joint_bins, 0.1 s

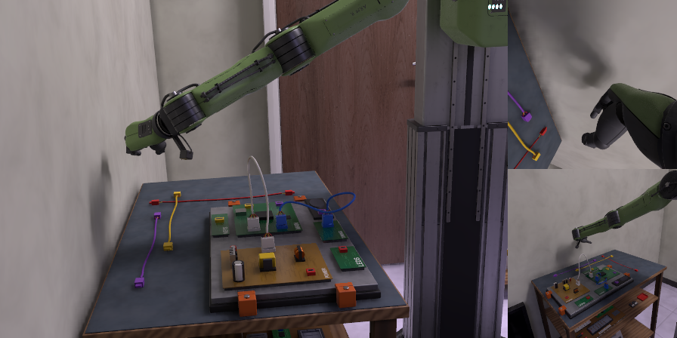R joints 7 63 32 -74 34, 106 -815 969, -85 -7 -52, 8 -100 0, 20, tips 15 23 125, 15 71 125, 6 44 74, -10 41 66. Torso joints 795. Base. Camera 1380 -531 1271, -96 -3 -27, -1 100 -5

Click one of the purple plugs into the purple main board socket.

128 128 128 128 128 53 128 128 128 128 128 128 128 128 128 128 128 128 120 128 128 128
